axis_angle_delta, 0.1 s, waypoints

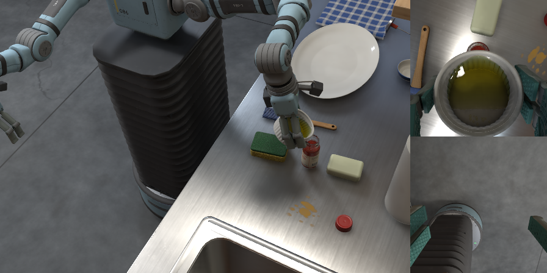R 553 -211 16, 0 0 -100, 0 -100 0, 120. L 279 603 141, -9 25 -96, 94 34 0, 87. Camera 984 843 1027, -51 -38 -77, -49 87 -10

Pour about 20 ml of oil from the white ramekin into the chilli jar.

right position: 0.0 0.0 0.0
left position: -0.1 0.0 0.1; rotation: -0.88 -0.48 -0.01 2.5; gripper: 7.5
